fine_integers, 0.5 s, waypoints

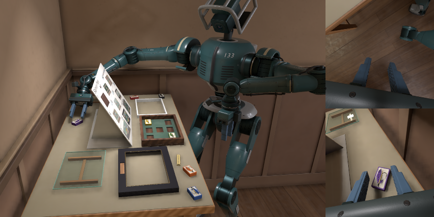R 570 -510 40, 70 45 -56, 54 -84 0, 45. L 362 198 89, -1 0 -100, -100 0 1, 36. Base. Camera 1334 618 648, -73 -56 -40, -62 79 2
56996,-51028,4049,-24573,-7192,-13050,4540,36198,19847,8902,22227,-22178,-131,3562,0,0,0

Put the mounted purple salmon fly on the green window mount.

57037,-50892,3745,-24574,-7198,-13037,5962,36219,19859,8891,22229,-22177,-131,3562,22,4,-1
